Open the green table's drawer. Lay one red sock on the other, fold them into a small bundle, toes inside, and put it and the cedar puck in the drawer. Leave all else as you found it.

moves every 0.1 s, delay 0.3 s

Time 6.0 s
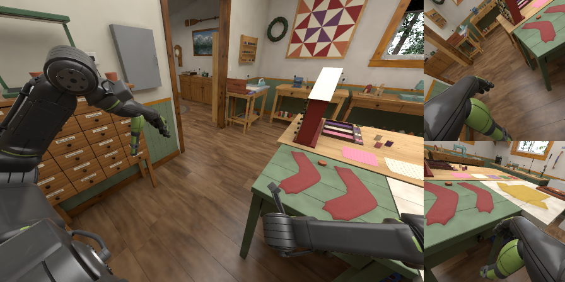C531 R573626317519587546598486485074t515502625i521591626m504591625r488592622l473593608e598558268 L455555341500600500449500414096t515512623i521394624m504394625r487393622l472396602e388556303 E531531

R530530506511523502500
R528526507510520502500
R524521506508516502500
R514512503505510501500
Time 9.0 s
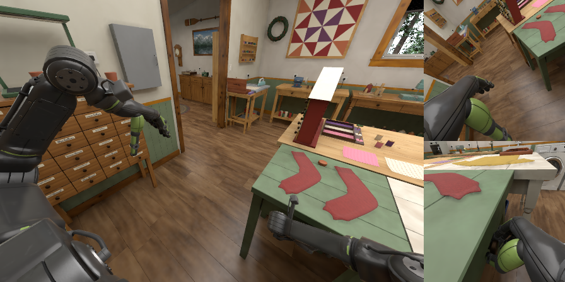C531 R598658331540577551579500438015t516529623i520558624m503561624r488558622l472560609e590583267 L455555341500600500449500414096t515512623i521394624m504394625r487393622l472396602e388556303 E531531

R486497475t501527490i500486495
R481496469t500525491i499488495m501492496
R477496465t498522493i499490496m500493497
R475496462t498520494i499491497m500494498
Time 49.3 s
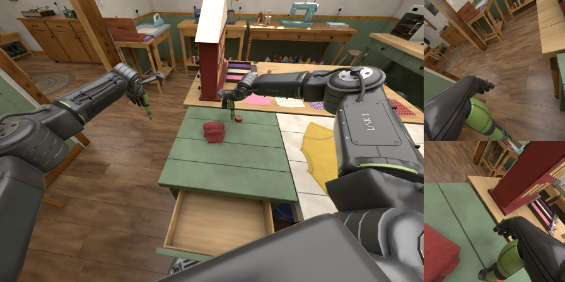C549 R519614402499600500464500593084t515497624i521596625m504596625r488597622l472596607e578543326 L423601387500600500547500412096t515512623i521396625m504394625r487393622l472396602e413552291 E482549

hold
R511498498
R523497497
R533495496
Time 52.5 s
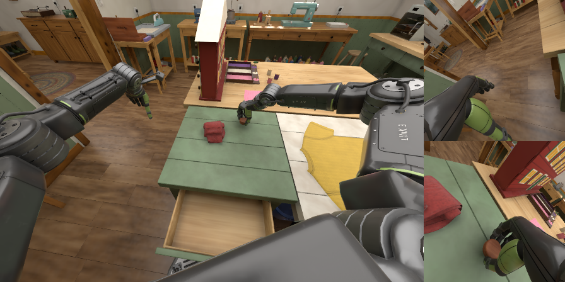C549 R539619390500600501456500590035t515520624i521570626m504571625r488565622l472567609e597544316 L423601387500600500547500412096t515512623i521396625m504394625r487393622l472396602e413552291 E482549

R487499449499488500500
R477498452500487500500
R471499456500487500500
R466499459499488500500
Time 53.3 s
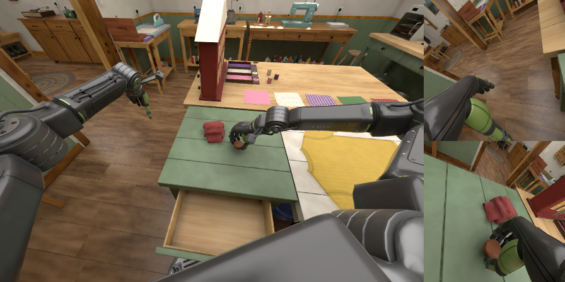C549 R525619349500600501428500569035t515520624i521570626m504571625r488564622l472567609e610547303 L423601387500600500547500412096t515512623i521396625m504394625r487393622l472396602e413551291 E482549

R461498463500489501500
R461498463499489501500e468497524
R462499464499489500500
R468499470500490500500
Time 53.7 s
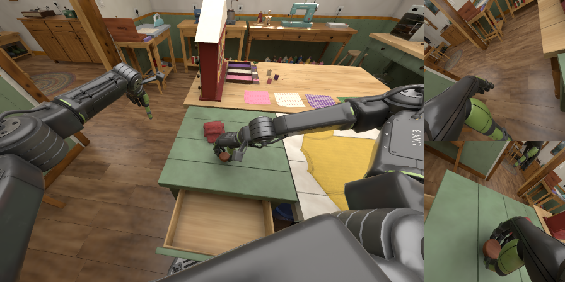C549 R509619334500600501417500556035t515520624i521570626m504571625r488564622l472567609e602546312 L423601387500600500547500412096t515512623i521396625m504394625r487393622l472396602e413551291 E482549

R474499475500492500500
R486499486
R495499494500499501500
hold
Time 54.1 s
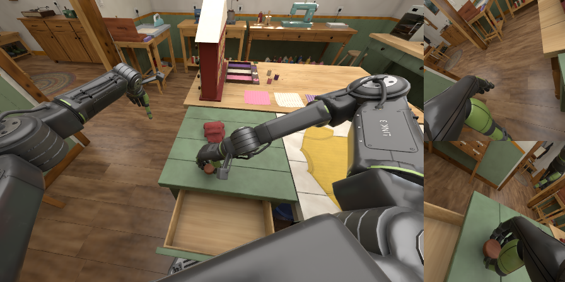C549 R493619319501600500409501542035t515520624i521570626m504571625r488564622l472567609e586545323 L423601387500600500547500412096t515512623i521396625m504394625r487393622l472396602e413551291 E482549

hold
hold
hold
R500499500
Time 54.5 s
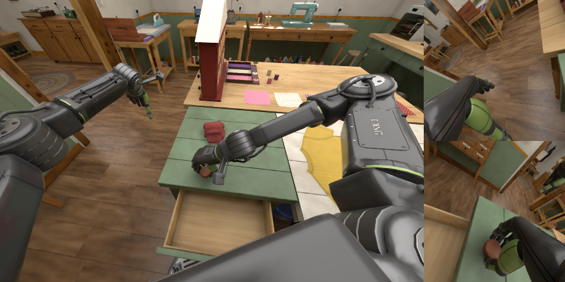C549 R492619317500600500409500541035t515520624i521570626m504571625r488564622l472567609e585546323 L423601387500600500547500412096t515512623i521396625m504394625r487393622l472396602e413551291 E482549

hold
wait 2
B498500497
B494501486
B488503471
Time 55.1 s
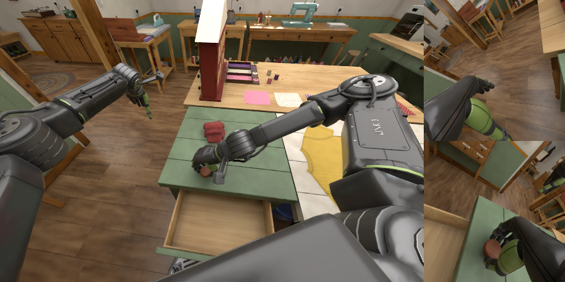C549 R492619317500600500409500541035t515520624i521570626m504571625r488564622l472567609e585546323 L423601387500600500547500412096t515512623i521396625m504394625r487393622l472396602e413551291 E482549

B482505456
B477506444
R500499498 B473506435
B471507429
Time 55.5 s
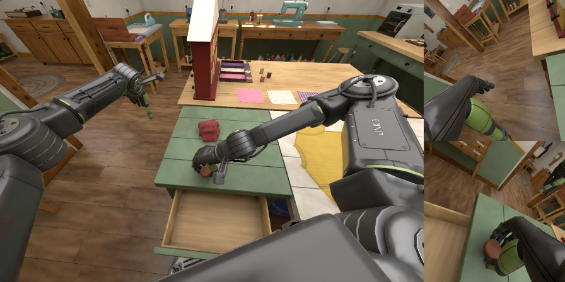C549 R492619317500600499409500541035t515520624i521570626m504571625r488564622l472567609e584546324 L423601387500600499547499412096t515512623i521396625m504394625r487393622l472396602e412551289 E482549

B471508428
B471508428
B473507435
B477505444
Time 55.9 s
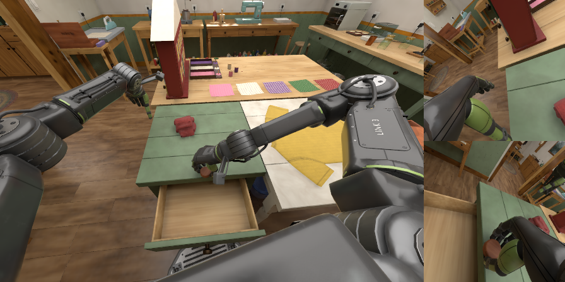C549 R492619317499600500409500541035t515520624i521570626m504571625r488564622l472567609e582546327 L423601387500600500547500412096t515512623i521396625m504394625r487393622l472396602e410551290 E482549

B482504455
B487503468
R499500500500500499500 B493502483
hold
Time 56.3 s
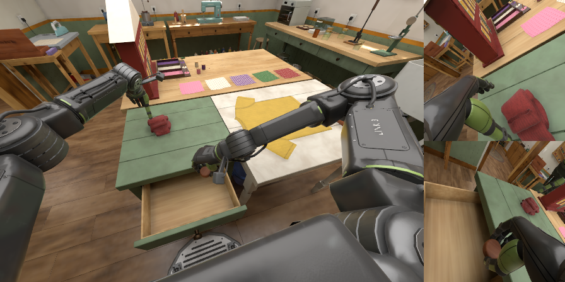C549 R492619318499600500409500541035t515520624i521570626m504571625r488564622l472567609e585546324 L423601388500600500547500412096t515512623i521396625m504394625r487393622l472396602e413551292 E482549

hold
hold
hold
Ri499492498
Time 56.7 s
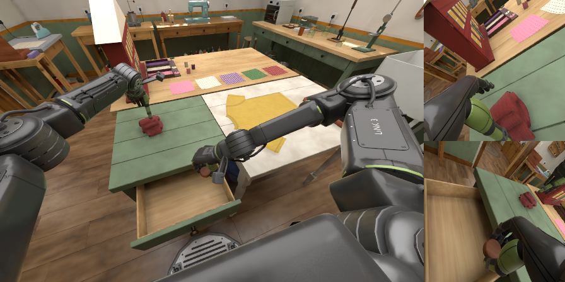C549 R492620318500600500409500541035t515520624i521570626m504571625r488564622l472567609e585546324 L423601388500600500547500412096t515512623i521396625m504394625r487393622l472396602e413551292 E482549

hold
hold
hold
hold
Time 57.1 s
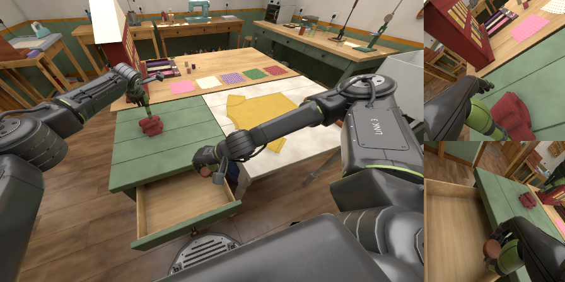C549 R492619317500600500409500541035t515520624i521570625m504571625r488564622l472567609e585546323 L423601387500600500547500412096t515512623i521396625m504394625r487393622l472396602e413551291 E482549

L500501498
L498510498500496500500
L496522498500492500500
L497532498500491500500
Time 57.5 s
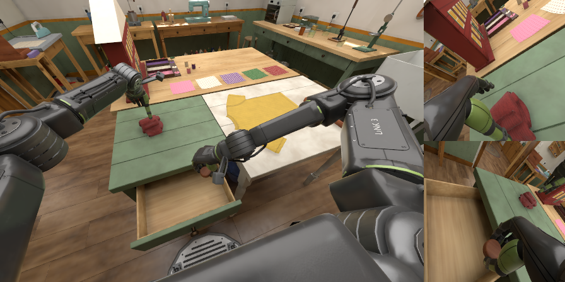C549 R492619318500600500409500541035t515520624i521570625m504571625r488564622l472567609e585546323 L423601387500600500547500412096t515512623i521396625m504394625r487393622l472396602e413551291 E482549

L497535498501492500500
L499532498501495500500
L499525499
L500519499
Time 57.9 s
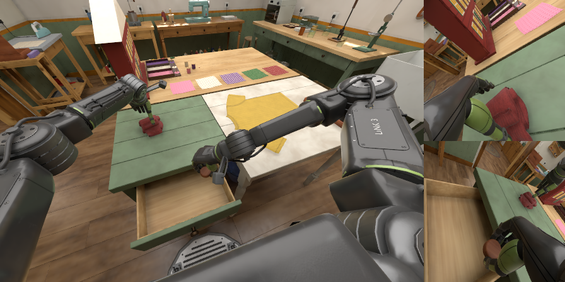C549 R492619318500600500409500541035t515520624i521570625m504571625r488564622l472567609e585546323 L422614387500600500557500418096t515512623i521396625m504394625r487393622l472396602e415557292 E482549

L500515499
L500507498
L499502498
hold
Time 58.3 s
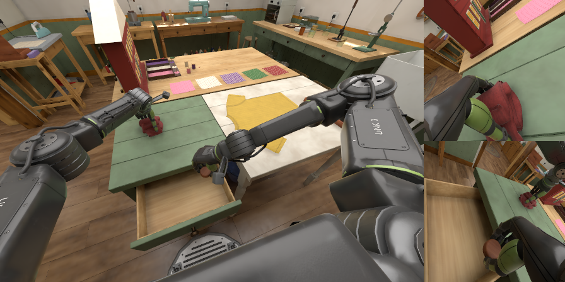C549 R492619318500600500409500541035t515520624i521570625m504571625r488564622l472567609e585546323 L421623387500600500558500419096t515512623i521396625m504394625r487393622l472396602e417562292 E482549

Li500498499
hold
Lt500495501i500505500m500506500r500506500l500504502
Lt500488501i500511500m500512500r500512500l500509505
Lt500486501m500512500r500511500
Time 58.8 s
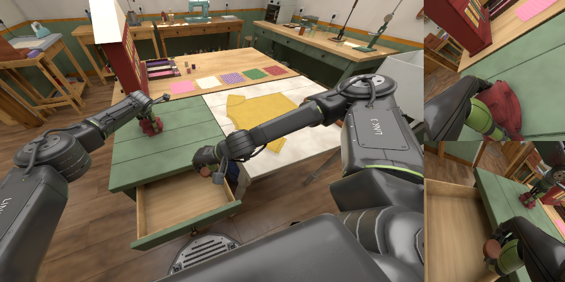C549 R492619318500600500409500541035t515520624i521570625m504571625r488564622l472567609e585546323 L421624387500600500558500419096t515512623i521395625m504394625r487393622l472396602e417563292 E482549

Lt500487500i500508499m500512500r500511500l500506503
Lt500488500i500510499m500512500r500511500l500509503
Lt500493500i500505500m500502500r500507500
Lt501477499i500513500m500506500r500507500l500508501
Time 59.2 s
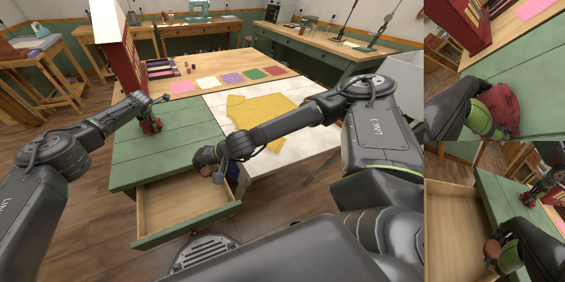C549 R492619318500600500409500541035t515520624i521570625m504571625r488564622l472567609e585546323 L421624387500600500558500419078t515500624i521407625m504406625r487405622l472404607e417563292 E482549

Lt502463493i500520499m500510499r500506500l500506500
Lt503462490i500522497m500513498r500506500l500506500
Lt502477493i500517497m500513498r500511500l500510500
L500497499t500495499i500509498m500510499r500513500l500513500
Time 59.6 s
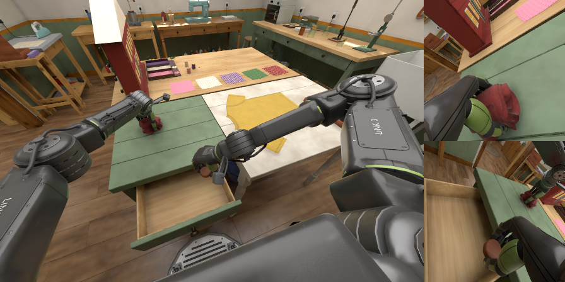C549 R492619318500600500409500541035t515520624i521570625m504571625r488564622l472567609e585546323 L421624387500600500558500419051t516482624i521419625m504415625r487415622l472414609e417563292 E482549

L500484498t499504503i500506500m500506501r500512500
L502471495500501500500t498505503i500504500r500509500l500507500e491482498
L505468483500506500500t498505502l500505500
L509473469500511500500t498504501i500502500m500502500r500505499l501505500
